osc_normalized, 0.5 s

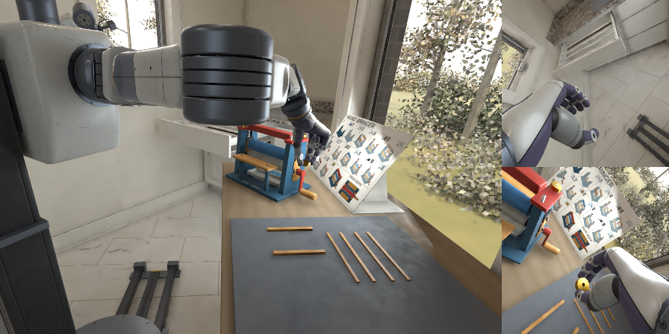R 365 -531 1035, -2 -3 -100, 90 -43 0, 18, tips 15 30 124, 23 63 125, 6 64 125, -10 43 56, -22 42 51. L 471 350 1220, 0 0 -100, -98 -20 0, 42, tips 15 -18 125, 21 -75 125, 4 -76 125, -12 -76 122, -27 -78 109. Base. Camera -301 -707 1258, 83 43 -35, 47 -88 4

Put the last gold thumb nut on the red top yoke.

[0.405, 0.255, 0.235, -0.016, 0.001, -0.566, 0.92, 0.000, 0.000, 0.000, 0.000, 0.000, 0.000, 0.000, 0.000, 0.000, 0.000, 0.000, 0.000, 0.000, 0.000, 0.000, 0.000, 0.000, 0.000, 0.000, 0.000, 0.000, 0.12, 0.000, 0.000, 0.000, 0.000, 0.000, 0.000, 0.000, 0.000, 0.000, 0.000, 0.000, 0.000, 0.000, 0.000, 0.000, 0.000, 0.000, 0.000]
